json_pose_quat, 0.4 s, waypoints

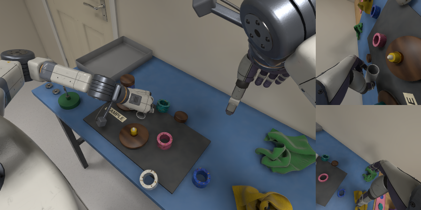R 458 -183 406, 0 0 -100, 100 0 0, 96, tips 15 -12 123, 21 106 124, 4 106 125, -13 107 122, -28 104 102. L 506 121 82, 54 23 -81, -39 92 0, 20, tips 15 -21 124, 15 -68 125, 7 -44 66, -10 -40 59, -21 -40 54. Camera 119 -219 675, 54 39 -74, 63 -78 5
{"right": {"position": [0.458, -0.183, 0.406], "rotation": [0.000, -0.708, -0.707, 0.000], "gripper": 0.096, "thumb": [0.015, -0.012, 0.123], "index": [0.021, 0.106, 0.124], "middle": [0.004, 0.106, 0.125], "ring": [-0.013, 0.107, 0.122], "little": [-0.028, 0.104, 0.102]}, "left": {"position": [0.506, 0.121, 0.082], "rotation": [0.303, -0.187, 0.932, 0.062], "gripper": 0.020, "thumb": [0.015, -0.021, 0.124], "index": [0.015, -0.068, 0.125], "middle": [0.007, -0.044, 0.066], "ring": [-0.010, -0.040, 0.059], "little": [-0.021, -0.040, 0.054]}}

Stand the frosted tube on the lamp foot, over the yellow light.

{"left": {"position": [0.486, 0.114, 0.125], "rotation": [0.102, -0.139, 0.985, 0.016], "gripper": 0.004, "thumb": [0.016, -0.041, 0.120], "index": [0.017, -0.050, 0.120], "middle": [0.007, -0.045, 0.063], "ring": [-0.010, -0.041, 0.057], "little": [-0.021, -0.040, 0.052]}}
